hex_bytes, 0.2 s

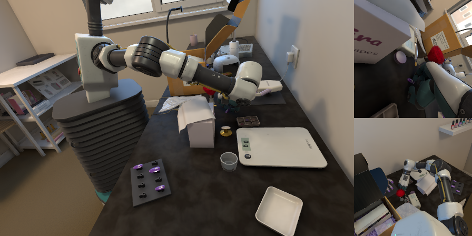R 157 439 673, 22 96 17, -61 -1 80, 6, tips 18 32 106, 18 62 108, 6 43 74, -10 41 66, -22 39 60. Base. Camera 1195, -9 55 83, 99 16 0

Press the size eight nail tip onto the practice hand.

800800800800800800EF48008008007F37FF800800800800800800800800800800800800800
